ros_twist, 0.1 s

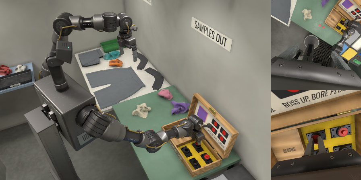R 662 -413 77, 16 -6 -98, -32 -95 0, 14. L 456 -38 680, 0 0 -100, 0 -100 0, 110. Base. Camera -250 -1035 1376, 47 64 -61, 76 -64 -9

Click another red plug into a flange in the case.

right_twist: {linear: {x: -0.001, y: 0.000, z: -0.013}, angular: {x: 0.00, y: 0.00, z: 0.00}}
right_gripper: {position: 0.000}
left_twist: {linear: {x: 0.000, y: 0.000, z: 0.000}, angular: {x: 0.00, y: 0.00, z: 0.00}}
left_gripper: {position: 0.110}
cmd_vel: {linear: {x: 0.000, y: 0.000}, angular: {z: 0.00}}
